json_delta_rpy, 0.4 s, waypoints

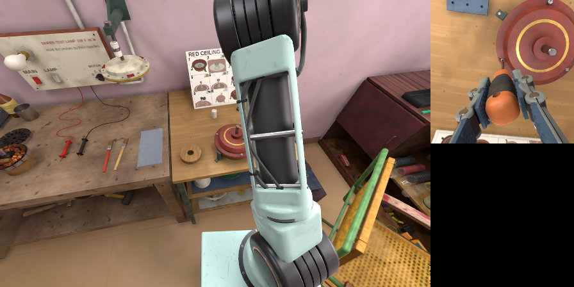R 558 -54 220, 0 1 -100, -54 84 1, 31. Base. Camera -5 132 669, 62 -2 -78, -4 -100 0

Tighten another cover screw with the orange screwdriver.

{"arm": {"position": {"x": -0.2, "y": 3.5, "z": -3.0}, "rotation": {"roll": -0.4, "pitch": 0.1, "yaw": -55.3}, "grip": 0.01}, "base": {"forward": -0.1, "left": 0.0, "turn_left": 0.0}}
